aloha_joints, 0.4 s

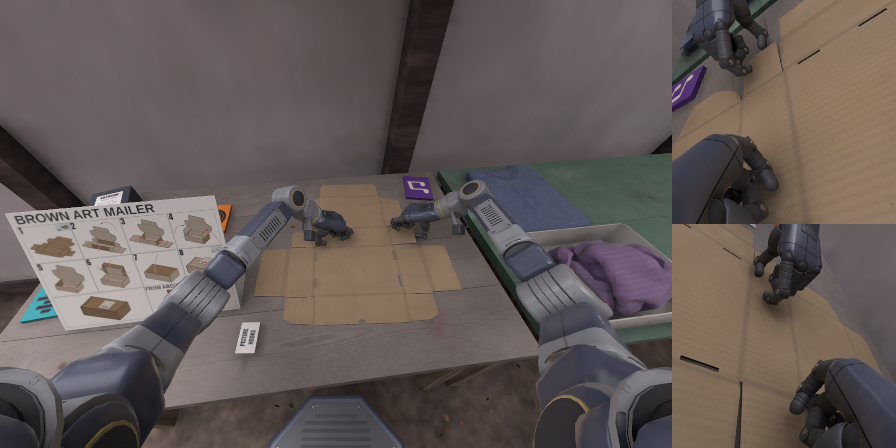R joints 35 63 -66 36 100 -72 -85, 615 -231 10, 4 13 -99, 31 94 13, 31, tips 15 14 108, 16 77 107, 6 43 75, -10 40 66, -21 40 59. L joints 10 52 -49 51 65 -66 -53, 587 6 -1, 1 0 -100, -29 96 0, 29, tips 16 -16 107, 16 -76 107, 6 -43 75, -10 -40 67, -21 -40 59. Torso joints 563. Base. Head 0 48. Camera 110 -2 622, 67 0 -74, 0 -100 0
[0.166, 0.907, -0.855, 0.885, 1.133, -1.151, -0.928, 0.30, 0.016, -0.016, 0.107, 0.016, -0.076, 0.107, 0.006, -0.043, 0.075, -0.010, -0.040, 0.067, -0.021, -0.040, 0.059, 0.606, 1.093, -1.153, 0.629, 1.751, -1.252, -1.477, 0.32, 0.015, 0.014, 0.108, 0.016, 0.077, 0.107, 0.006, 0.043, 0.075, -0.010, 0.040, 0.066, -0.021, 0.040, 0.059, 0.563, 0.000, 0.000, 0.000, 0.000, 0.838]

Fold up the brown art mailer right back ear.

[0.162, 0.899, -0.853, 0.864, 1.143, -1.141, -0.948, 0.32, 0.016, -0.015, 0.107, 0.015, -0.079, 0.108, 0.006, -0.043, 0.075, -0.010, -0.040, 0.066, -0.021, -0.040, 0.059, 0.640, 1.094, -1.131, 0.711, 1.831, -1.268, -1.449, 0.27, 0.018, 0.019, 0.105, 0.016, 0.078, 0.107, 0.006, 0.043, 0.075, -0.010, 0.041, 0.066, -0.021, 0.040, 0.059, 0.561, 0.000, 0.000, 0.000, -0.002, 0.838]
